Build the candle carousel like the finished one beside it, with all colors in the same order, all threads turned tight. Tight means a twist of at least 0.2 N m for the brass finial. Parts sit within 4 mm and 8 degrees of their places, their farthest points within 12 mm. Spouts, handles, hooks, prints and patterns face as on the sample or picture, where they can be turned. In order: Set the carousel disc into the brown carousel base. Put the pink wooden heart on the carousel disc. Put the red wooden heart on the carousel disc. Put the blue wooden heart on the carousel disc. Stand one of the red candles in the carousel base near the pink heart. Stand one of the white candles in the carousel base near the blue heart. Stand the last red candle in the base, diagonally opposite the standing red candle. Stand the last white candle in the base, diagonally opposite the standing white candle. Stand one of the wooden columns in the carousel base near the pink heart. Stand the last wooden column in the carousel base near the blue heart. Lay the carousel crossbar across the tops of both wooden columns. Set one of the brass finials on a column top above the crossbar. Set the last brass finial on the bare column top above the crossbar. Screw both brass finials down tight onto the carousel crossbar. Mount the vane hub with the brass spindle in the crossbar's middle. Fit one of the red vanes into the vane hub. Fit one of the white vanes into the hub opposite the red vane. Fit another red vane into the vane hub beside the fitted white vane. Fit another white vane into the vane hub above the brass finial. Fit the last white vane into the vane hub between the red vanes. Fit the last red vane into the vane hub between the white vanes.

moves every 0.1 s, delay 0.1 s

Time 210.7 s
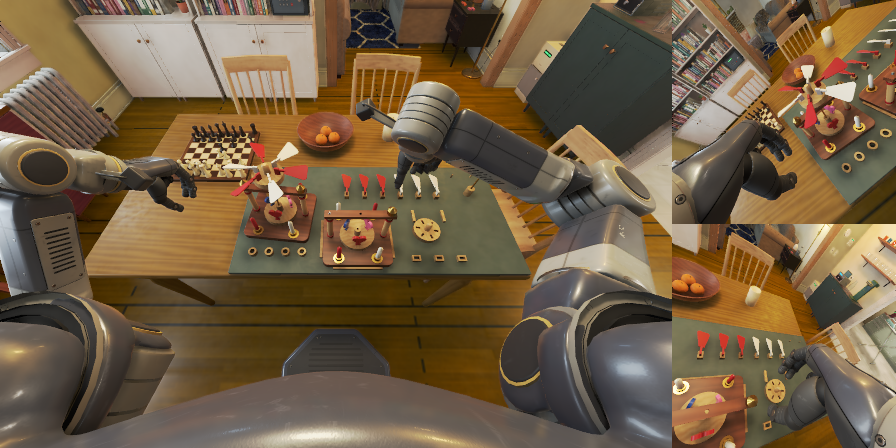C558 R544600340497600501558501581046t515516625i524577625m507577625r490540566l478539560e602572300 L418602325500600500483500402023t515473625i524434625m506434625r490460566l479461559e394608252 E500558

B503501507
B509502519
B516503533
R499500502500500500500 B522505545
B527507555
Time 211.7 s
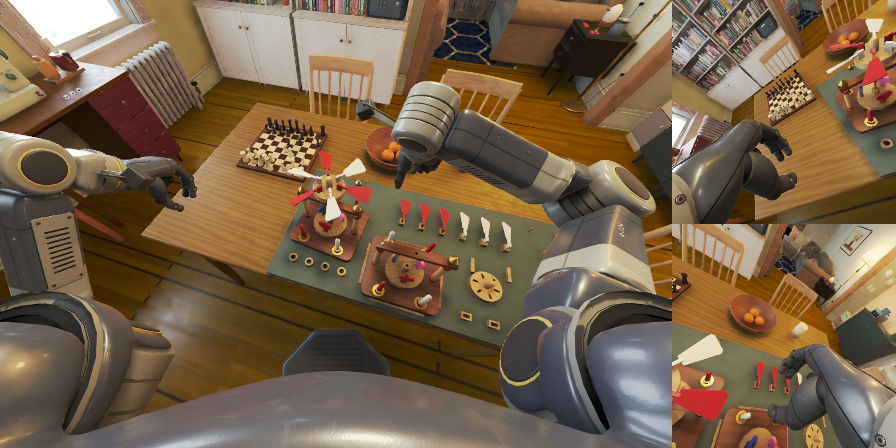C558 R544599340496600501558501581046t515516625i524577625m507577625r490540566l478539560e604572295 L418602325500600500483500401023t515473625i524434625m506434625r490460566l479461559e395608253 E500558

B533509568
B529508562
B525507553
B520505542
B514503530
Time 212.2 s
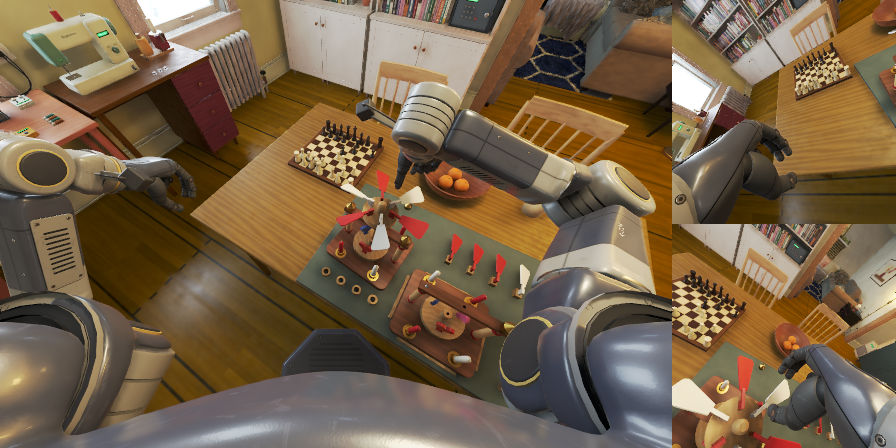C558 R544599340497600501558501581046t515516625i524577625m507577625r490540566l478539560e604572296 L418602325500600500483500402023t515473625i524434625m506434625r490460566l479461559e395608252 E500558

B508501517
hold
hold
hold
hold
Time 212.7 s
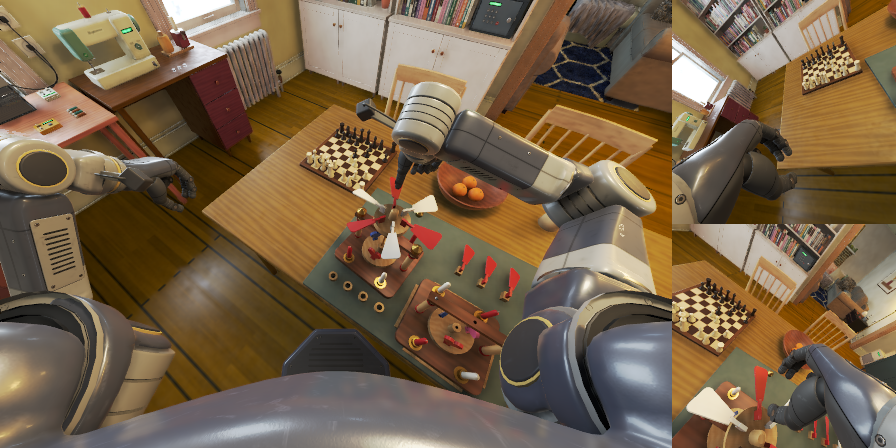C558 R544599340497600502558501581046t515516625i524577625m507577625r490540566l478539560e602572300 L418602325500600500483500402023t515473625i524434625m506434625r490460566l479461559e394608252 E500558

hold
R505497504500494500500e510492493
R512496507500487500500e520491484
R521504511501483500500
R526514515501482500500
